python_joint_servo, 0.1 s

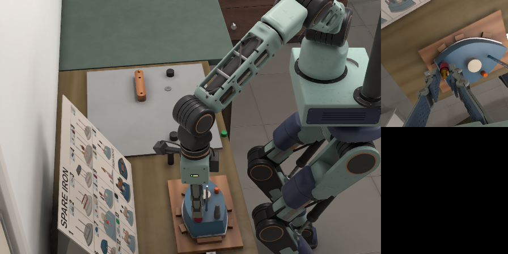R joints -67 48 -25 76 22 63 42, 389 465 893, -4 -1 -100, -6 -100 1, 21. Torso joints 321. Base. Camera 420 1418 1988, -1 -75 -66, -100 1 1
arm.servo_j([-1.162, 0.832, -0.435, 1.325, 0.383, 1.103, 0.731])
arm.gripper.move(0.021)
torso.move(0.321)
base.move(0.000, 0.000, 0.000)

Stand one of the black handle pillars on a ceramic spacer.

arm.servo_j([-1.163, 0.824, -0.437, 1.321, 0.379, 1.114, 0.734])
arm.gripper.move(0.030)
